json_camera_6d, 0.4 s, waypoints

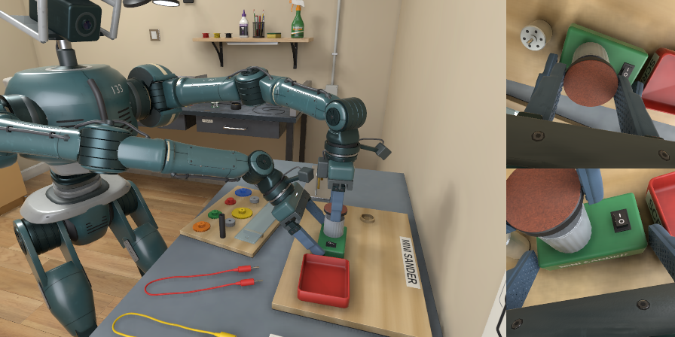R 151 148 744, 69 72 6, -30 37 -88, 110. L 178 88 728, 0 92 39, -19 38 -90, 49. Base. Camera 469, -1 -92 -39
{"right": {"position": [0.151, 0.148, 0.744], "rotation": [0.658, -0.587, -0.472, -0.303, 0.368, -0.879], "gripper": 0.110}, "left": {"position": [0.178, 0.088, 0.728], "rotation": [0.982, 0.072, -0.177, -0.191, 0.381, -0.905], "gripper": 0.049}, "base": [0.000, 0.000, 0.000]}

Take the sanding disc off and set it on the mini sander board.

{"right": {"position": [0.151, 0.150, 0.745], "rotation": [0.659, -0.584, -0.474, -0.303, 0.371, -0.878], "gripper": 0.094}, "left": {"position": [0.178, 0.087, 0.728], "rotation": [0.981, 0.065, -0.180, -0.191, 0.378, -0.906], "gripper": 0.039}, "base": [0.000, 0.000, 0.001]}
